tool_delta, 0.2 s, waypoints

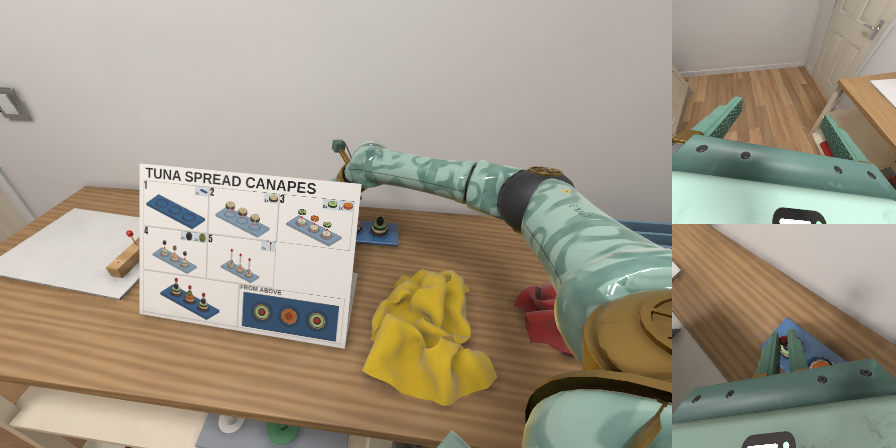R -24 437 655, -44 75 49, 73 -1 68, 12. L -588 210 -267, -81 43 40, 49 12 86, 110. Base. Head -38 38. Camera 534, 0 61 79, 100 0 0

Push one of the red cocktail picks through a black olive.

R493500507500500500497 L500500500
